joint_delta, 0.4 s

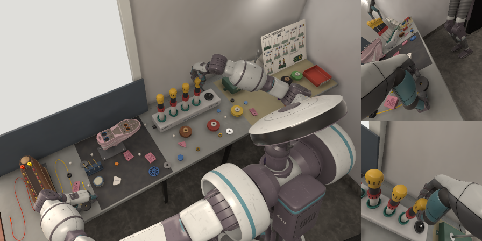R joints 71 41 -50 104 37 -81 47, 785 -183 259, 3 0 -100, 100 0 3, 34, tips 19 31 152, 34 85 154, 9 86 154. L joints 34 63 -22 61 105 -84 -108, 523 666 3, 1 0 -100, -10 100 0, 32, tips 24 -22 137, 24 -94 137, 9 -55 93. Torso joints 511. Base. Camera -110 476 1403, 50 -30 -81, -51 -86 1

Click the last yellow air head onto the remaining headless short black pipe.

R501499500500500497499485t507543483i497479493m499478491 L501499499499497501499501t500500499i500500501m500500500 B500500500
